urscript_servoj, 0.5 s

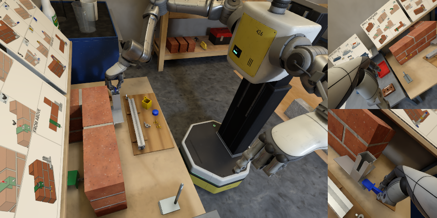R joints 77 52 -100 100 39 -45 84, 718 -165 93, 0 0 -100, 99 17 0, 2, tips 17 42 134, 24 61 136, 6 59 135, -11 55 131. L joints 3 79 32 127 80 -93 31, 475 515 384, 0 0 -100, -100 0 0, 73, tips 9 10 133, 17 -112 134, 7 -47 81, -11 -44 72. Torso joints 666. Base. Camera 774 637 732, -28 -66 -70, -95 31 9
servoj([1.3520, 0.9107, -1.7539, 1.7530, 0.6873, -0.7929, 1.4577]) # right
rq_move(250) # right
set_thumb([0.017, 0.042, 0.134]) # right
set_index([0.024, 0.061, 0.136]) # right
set_middle([0.006, 0.059, 0.135]) # right
set_ring([-0.011, 0.055, 0.131]) # right
servoj([0.0464, 1.3783, 0.5566, 2.2097, 1.4042, -1.6240, 0.5405]) # left
rq_move(74) # left
set_thumb([0.009, 0.010, 0.133]) # left
set_index([0.017, -0.112, 0.134]) # left
set_middle([0.007, -0.047, 0.081]) # left
set_ring([-0.011, -0.044, 0.072]) # left
set_torso([0.666])
set_base([0.000, 0.000, 0.0000])

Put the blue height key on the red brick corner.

servoj([1.3353, 0.8773, -1.7560, 1.6991, 0.6722, -0.7695, 1.4597]) # right
rq_move(254) # right
set_thumb([0.019, 0.069, 0.122]) # right
set_index([0.023, 0.046, 0.129]) # right
set_middle([0.006, 0.051, 0.131]) # right
set_ring([-0.011, 0.052, 0.130]) # right
set_index([0.017, -0.113, 0.135]) # left
set_ring([-0.011, -0.044, 0.071]) # left
set_base([0.000, 0.000, -0.0002])
